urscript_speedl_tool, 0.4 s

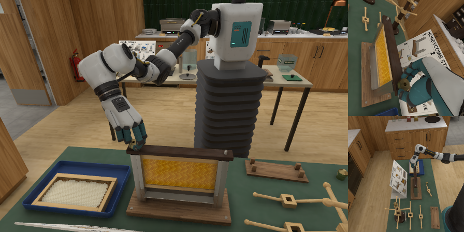R -121 347 453, 0 100 0, 71 0 -70, 23, tips 16 28 123, 23 67 124, 6 66 124, -10 40 64, -21 39 58. Base. Camera 599, -1 50 87, 100 2 0

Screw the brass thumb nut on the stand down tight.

speedl(in_tool([0.002, -0.002, -0.001, 0.01, 0.02, 1.21]), a=5)
rq_move(236)
set_thumb([0.001, 0.011, -0.003])
set_index([-0.001, -0.006, -0.001])
set_middle([-0.001, -0.006, -0.002])
set_ring([0.000, -0.001, -0.011])
set_little([0.001, 0.001, -0.006])
set_base([0.000, 0.000, 0.000])
